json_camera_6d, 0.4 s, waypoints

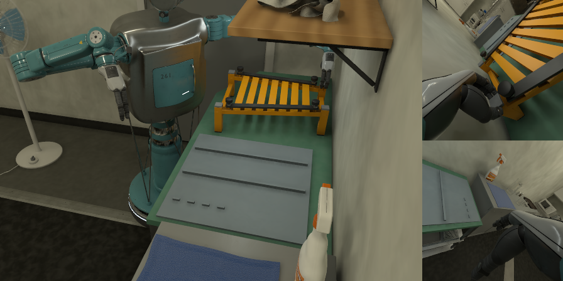R -292 -108 1202, 1 82 57, 39 52 -76, 96, tips 15 -12 123, 21 106 124, 4 106 125. L 498 -250 1636, 1 83 56, 18 -55 81, 24, tips 14 -27 124, 24 -65 125, 6 -66 124. Base. Camera 852, -1 -82 -57
{"right": {"position": [-0.292, -0.108, 1.202], "rotation": [0.920, -0.230, 0.318, 0.392, 0.518, -0.761], "gripper": 0.096, "thumb": [0.015, -0.012, 0.123], "index": [0.021, 0.106, 0.124], "middle": [0.004, 0.106, 0.125]}, "left": {"position": [0.498, -0.250, 1.636], "rotation": [-0.984, -0.090, 0.152, 0.176, -0.553, 0.814], "gripper": 0.024, "thumb": [0.014, -0.027, 0.124], "index": [0.024, -0.065, 0.125], "middle": [0.006, -0.066, 0.124]}, "base": [0.000, 0.000, 0.000]}

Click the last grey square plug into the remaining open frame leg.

{"right": {"position": [-0.291, -0.108, 1.202], "rotation": [0.920, -0.229, 0.318, 0.392, 0.518, -0.761], "gripper": 0.096, "thumb": [0.015, -0.012, 0.123], "index": [0.021, 0.106, 0.124], "middle": [0.004, 0.106, 0.125]}, "left": {"position": [0.498, -0.252, 1.635], "rotation": [-0.984, -0.095, 0.151, 0.178, -0.559, 0.810], "gripper": 0.009, "thumb": [0.018, -0.055, 0.113], "index": [0.022, -0.052, 0.120], "middle": [0.005, -0.053, 0.120]}, "base": [0.000, 0.000, 0.000]}
